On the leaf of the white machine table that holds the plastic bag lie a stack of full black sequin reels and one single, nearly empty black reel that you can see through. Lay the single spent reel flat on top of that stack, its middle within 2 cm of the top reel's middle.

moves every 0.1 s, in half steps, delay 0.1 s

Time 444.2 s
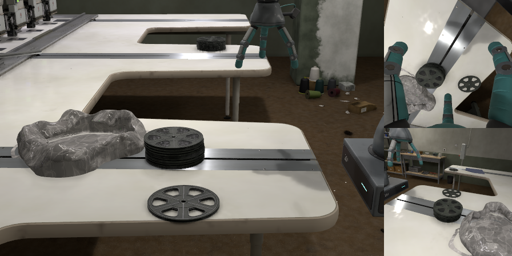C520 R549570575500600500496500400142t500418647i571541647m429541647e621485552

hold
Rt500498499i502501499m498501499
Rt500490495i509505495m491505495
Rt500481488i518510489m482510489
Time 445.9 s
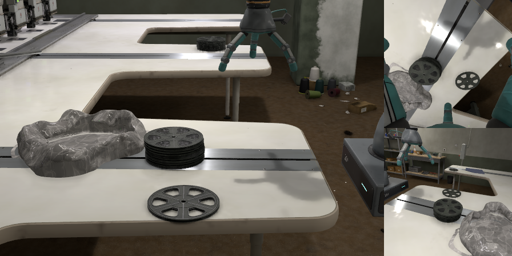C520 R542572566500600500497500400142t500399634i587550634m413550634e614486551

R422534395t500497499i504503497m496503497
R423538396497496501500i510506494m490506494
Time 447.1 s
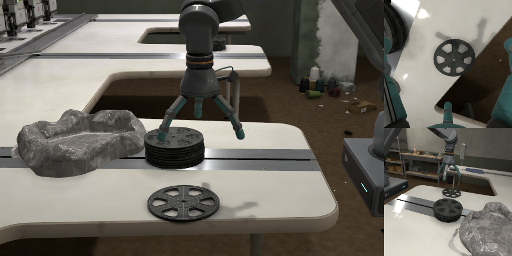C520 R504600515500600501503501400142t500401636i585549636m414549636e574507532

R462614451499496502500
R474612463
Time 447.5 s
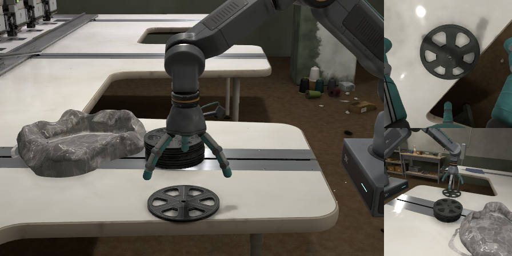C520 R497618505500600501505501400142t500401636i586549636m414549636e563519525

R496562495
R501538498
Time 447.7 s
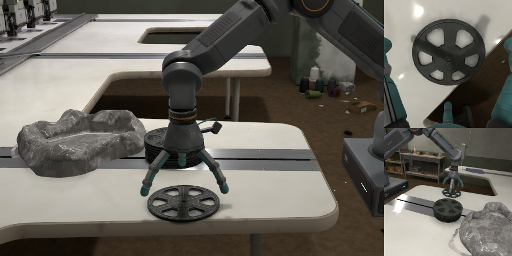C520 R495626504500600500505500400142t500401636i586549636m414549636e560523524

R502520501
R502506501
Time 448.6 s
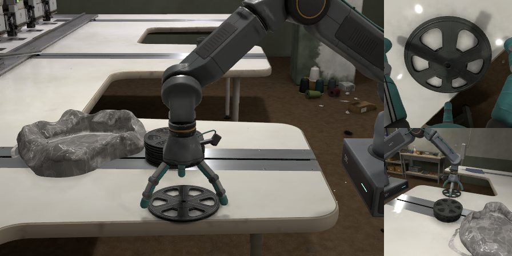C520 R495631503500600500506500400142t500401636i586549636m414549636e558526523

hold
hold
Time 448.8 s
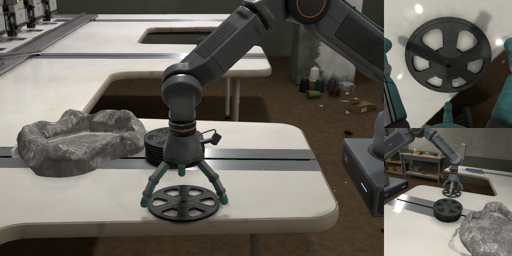C520 R495631504500600500506500400142t500401636i586549636m414549636e559525524

hold
R502500501502500501500
R500506500
R501510498
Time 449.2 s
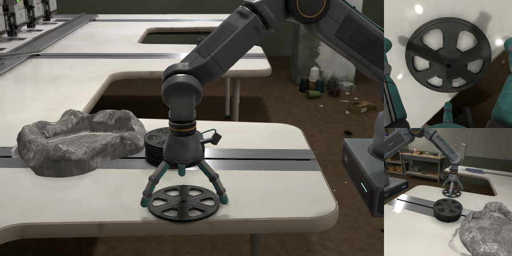C520 R495631504500600500506500400142t500401636i586549636m414549636e559525524

R501512498
R501512498
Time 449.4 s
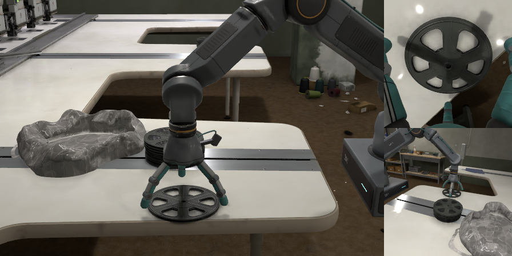C520 R495632504500600500506500400142t500401636i586549636m414549636e558526523

R502514501
R502514501
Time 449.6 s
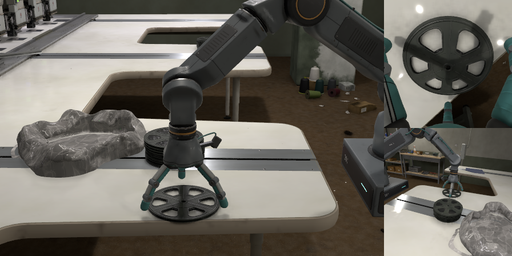C520 R495633503500600500506500400142t500401636i586549636m414549636e558527523

R502512501
R502512501
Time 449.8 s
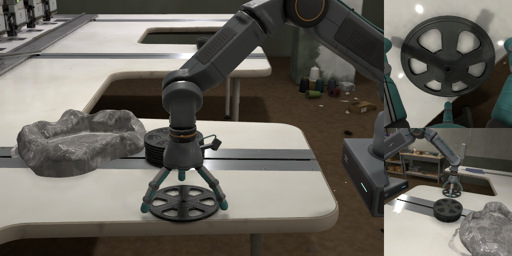C520 R495635503500600500506500400142t500401636i586549636m414549636e558527523

R502512501
R501514503
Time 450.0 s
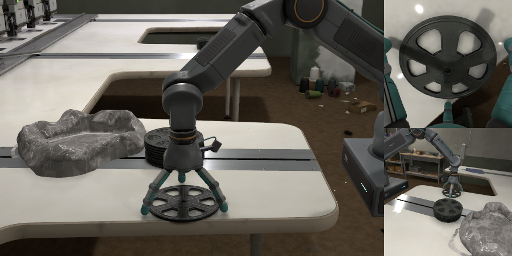C520 R495636503500600500506500400142t500401636i586549636m414549636e557528523

R501514503
R501514503
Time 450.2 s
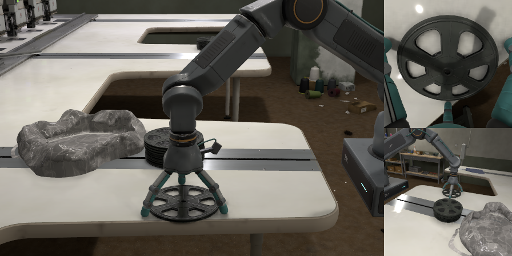C520 R495637503500600500506500400142t500401636i586550636m414549636e557528522

R502496501
hold
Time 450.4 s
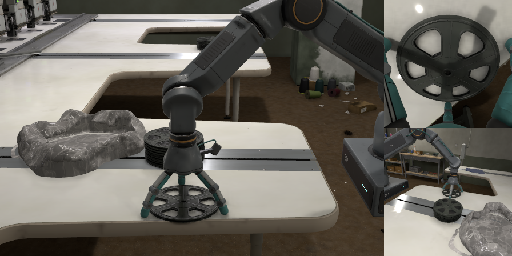C520 R495637503500600500506500400142t500401636i587550635m414550635e557529522

Rt500501500i498499501
Rm501499500
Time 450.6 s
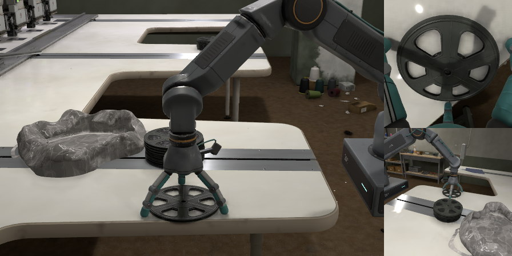C520 R495637503500600500506500400142t500401636i586550635m414550635e557529522

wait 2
R502496501t500511508i490494508m510494508
R502494501m509495508
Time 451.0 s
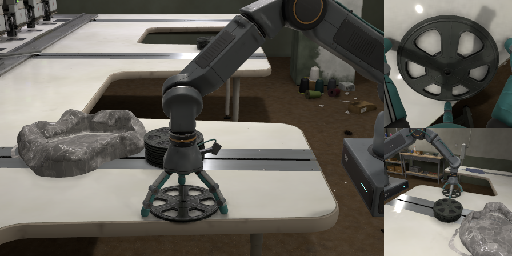C520 R495637503500600500506500400142t500402636i585549636m415549635e557528522

R502492501t500511508i490494508m509495508
R502494501t500504502i494497504m505497503
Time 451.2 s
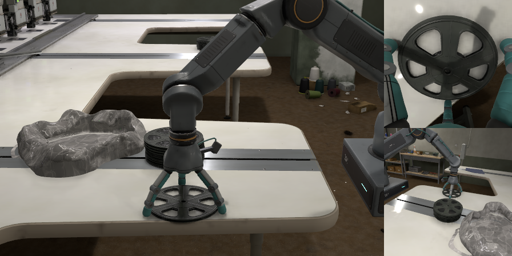C520 R495636503500600500506500400142t500408641i581547640m419547640e557528523

Rt500511504i485491507m514492506
Rt500518506i476486509m523487508
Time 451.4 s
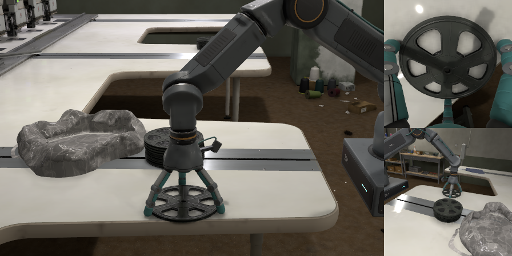C520 R495635503500600501506501400142t500410642i579546642m421545642e557528523

Rt500518506i475486508m524486508
hold
Ri477487508
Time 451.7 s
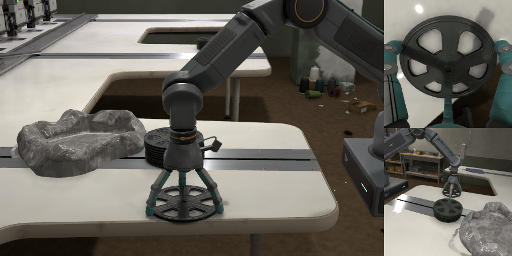C520 R496635503500600500506500400142t500413643i576544643m424544643e557528523

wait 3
R501498503
R501494503
R501488503
R501478503
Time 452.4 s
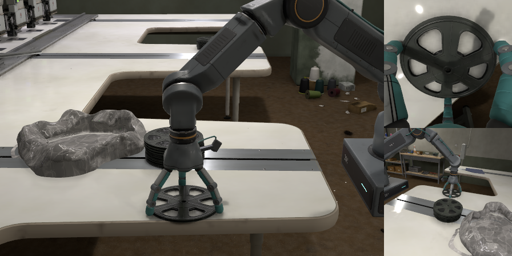C520 R495635503500600500506500400142t500413643i575544643m424544643e557528523

R502460501
R501442503
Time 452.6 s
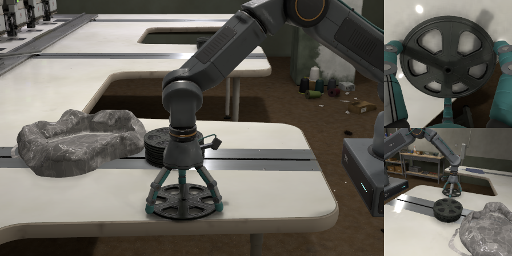C520 R495634504500600500506500400142t500413643i575544643m424544643e558527523

R498422518500502500500
R497410538500506500500
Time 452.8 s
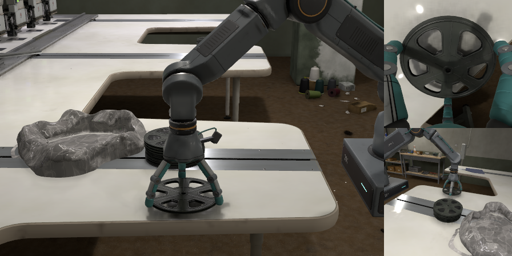C520 R495629504500600500506500400142t500413643i575544643m424544643e559525523

R493414571500508500500
R492428601500512500500
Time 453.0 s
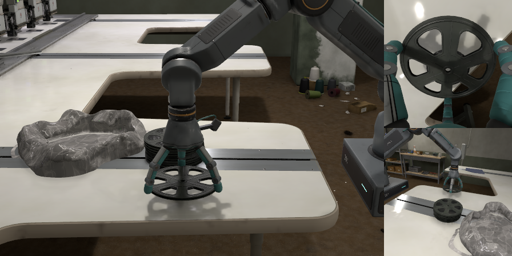C520 R495621507500600500504500400142t500413643i575544643m424544643e561522525

R487450624500512500500
R487468635500514500500
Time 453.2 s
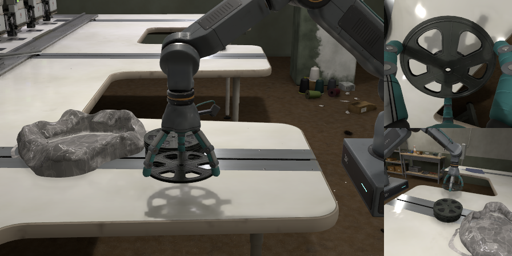C520 R494617513500600500502500400142t500413643i575544643m424544643e563518529

R486484640500514500500
R486492640500514500500
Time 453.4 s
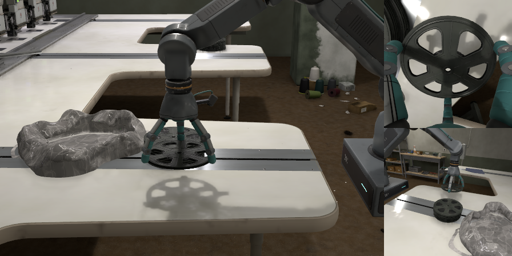C520 R493613524500600500498500400142t500413643i575544643m424544643e563516535

R485498641500512500500
R485500641500512500500
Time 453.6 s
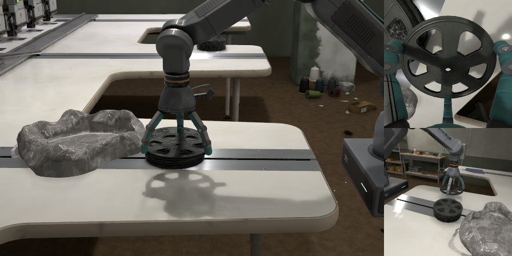C520 R492613535500600500494500400142t500413643i575544643m424544643e563516541

R486502640500512500500
R487506638500514500500
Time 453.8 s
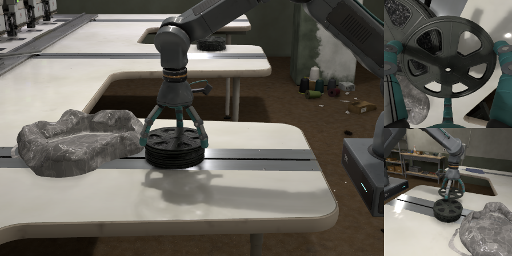C520 R490613550500600500490500401142t500413643i575544643m424544643e562517547

R488512625500512500500
R489518604500510500500i479487507m523487508
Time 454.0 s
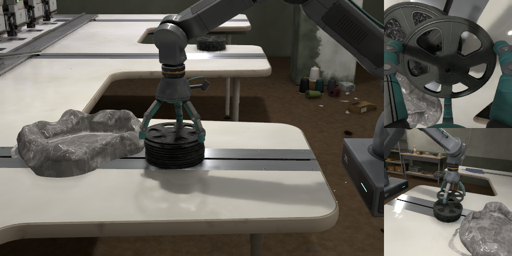C520 R489614561500600499486499401142t500413643i575544643m424544643e561518553

R493522571
R496524545502504501500
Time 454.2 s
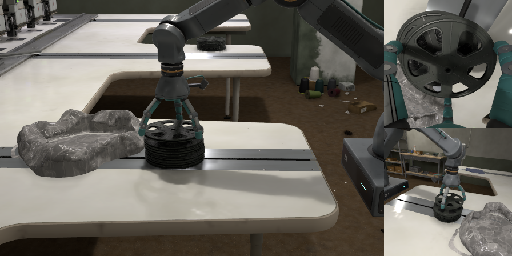C520 R488615569500600499483499401142t500413643i575544643m424543643e559521558

R500518523
hold
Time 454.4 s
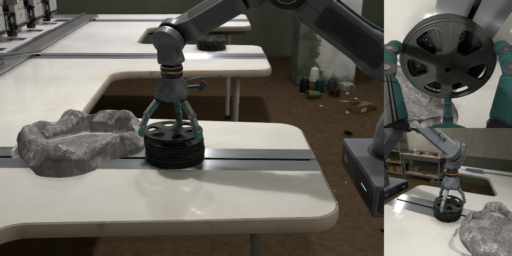C520 R487618573500600499482499402142t500413643i576544643m424543643e558523561

hold
hold
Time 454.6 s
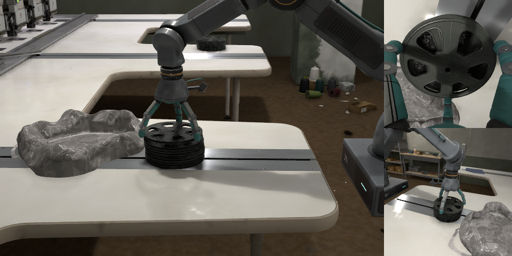C520 R487618574500600500482500402142t500413643i576544643m424543643e558523561

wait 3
R501498498
hold
hold
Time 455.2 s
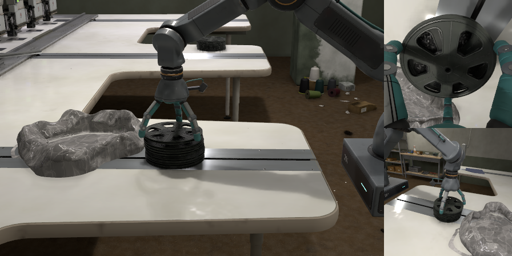C520 R487618574500600500482500402142t500413643i576543643m424543643e558523561

hold
hold
R503502499
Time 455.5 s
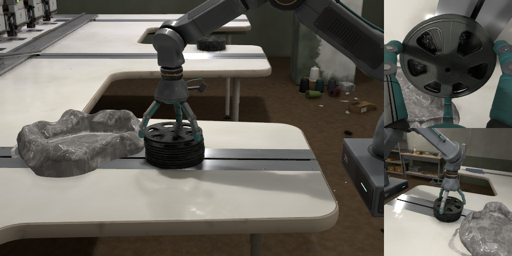C520 R487618573500600500482500402142t500413643i576543643m424543643e558523561

R503508499
R504512498
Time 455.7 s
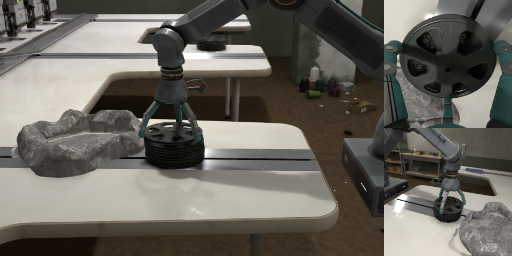C520 R487619573500600500482500402142t500413643i576544643m424543643e558523561

R503512499
R503512499
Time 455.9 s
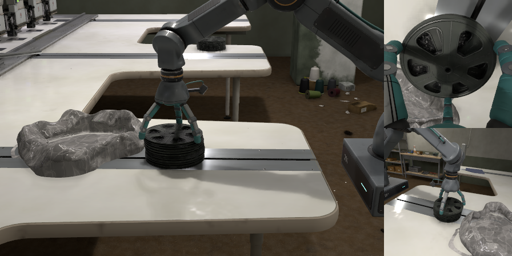C520 R487620573500600500482500402142t500413643i576543643m424543643e558523561

R502512501
R502514501
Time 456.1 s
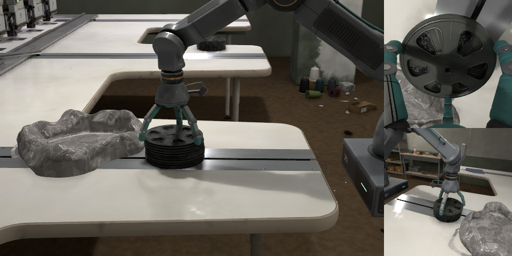C520 R487621573500600500482500402142t500413643i576543643m424543643e558524561

R502496501
hold
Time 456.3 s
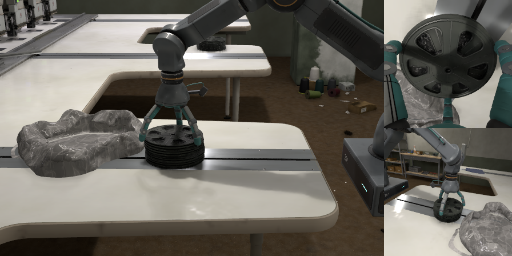C520 R487621573500600500482500402142t500413643i576544643m424543643e557524561

hold
hold
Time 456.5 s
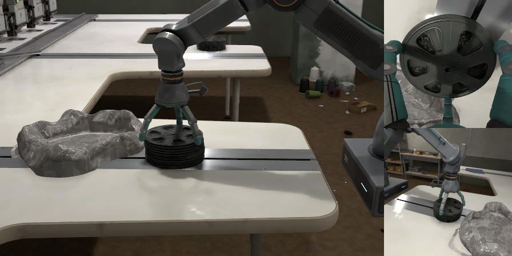C520 R487621573500600500482500402142t500413643i576543643m425543643e557524561

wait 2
Rt500508504i489494505m511493505
Rt500501500i500500501m500500501
Rt500498499i502501499m498501499
Rt500496497i503502497m497502497
Ri503501497
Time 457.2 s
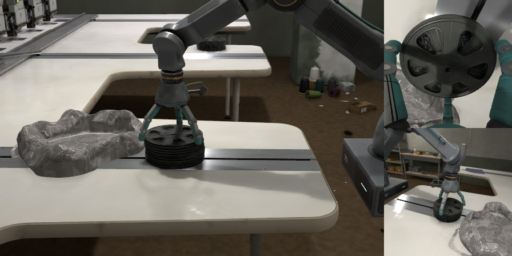C520 R487621573500600500482500402142t500411642i577544643m423544643e558524561

Rm498501498
Rt500497498
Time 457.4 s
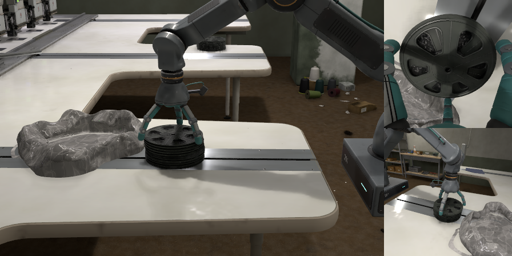C520 R487621573500600500482500402142t500409641i579545641m422545641e558524561

Rt500498499i501501500m498501500
R501490498t500488491i511507492m488507492
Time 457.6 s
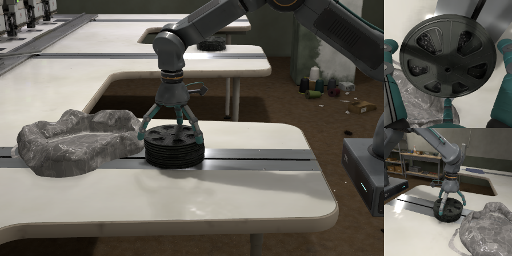C520 R487621573500600500482500402142t500407640i580545640m421546640e558524561

R501476498t500484488i515509489m484509489
R503448499i513508490
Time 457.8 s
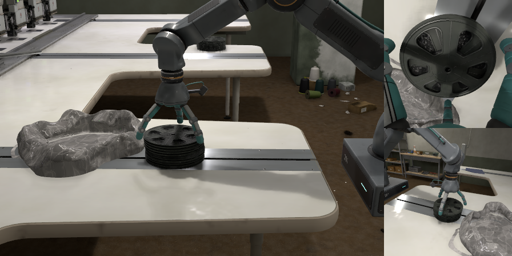C520 R487620573500600500482500402142t500401636i585549637m415549637e558524561

R510418499501500498500m493504494
R520394498t500498498
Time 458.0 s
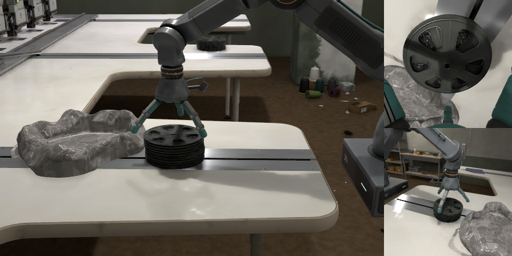C520 R487618573500600500482500402142t500393629i593553631m406554631e558522561

R536382494
R549388493
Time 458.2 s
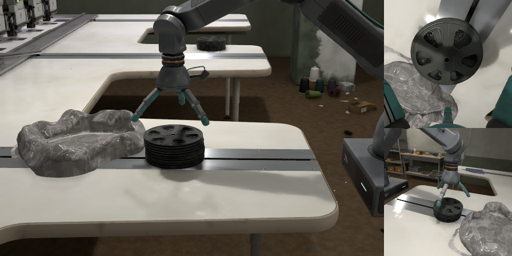C520 R489607573500600500482500402142t500391627i595555629m405555629e561519560

R557406491
R550434491
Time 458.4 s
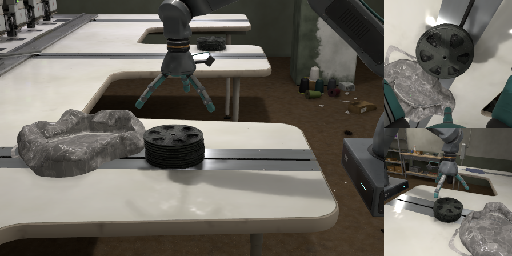C520 R493598572500600500482500402142t500391627i595555629m405555629e566514559

R534464495
hold
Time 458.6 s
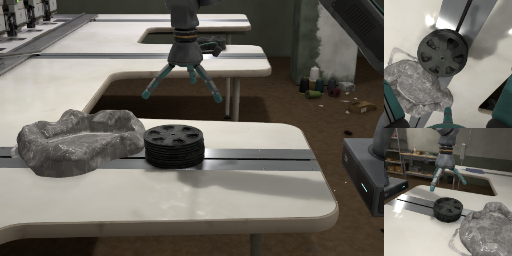C520 R497593571500600500482500402142t500391627i595555629m404555629e571509558

R504496500
hold
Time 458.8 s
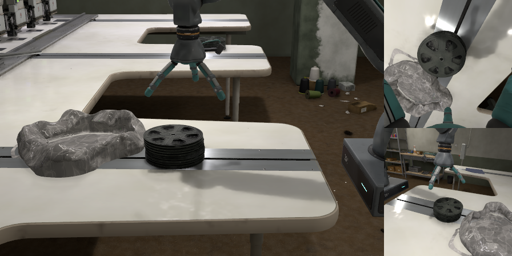C520 R498592571500600500482500402142t500391627i595555629m404555629e573507558

hold
hold
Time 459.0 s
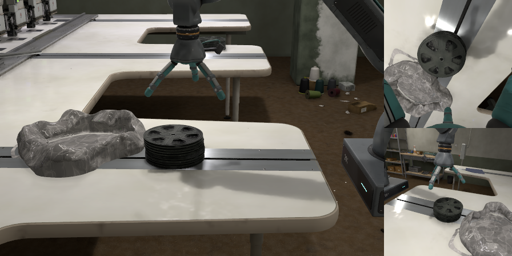C520 R498592571500600500482500402142t500391627i595555629m404555629e573507558

hold
hold
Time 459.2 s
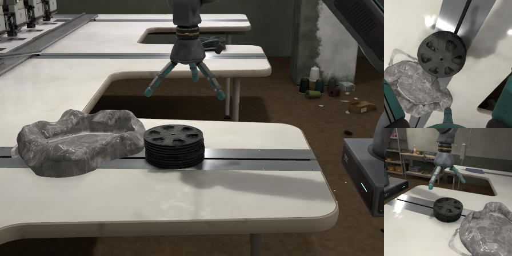C520 R498592571500600500482500402142t500391627i595555629m404555629e573507558

hold
hold
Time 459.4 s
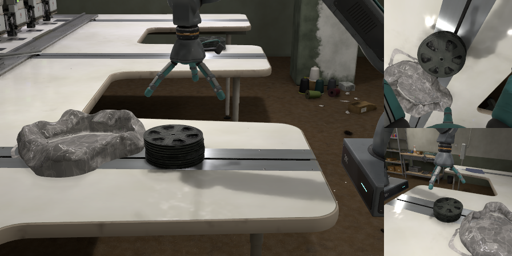C520 R498592571500600500482500402142t500391627i595555629m404555629e573507558

hold
hold
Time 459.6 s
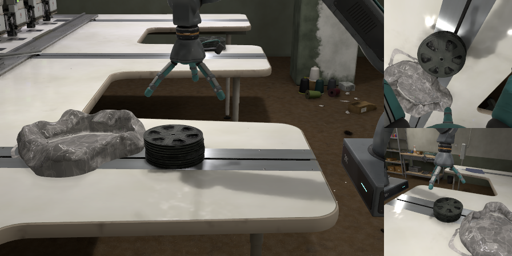C520 R498592571500600500482500402142t500391627i595555629m404555629e573507558

done
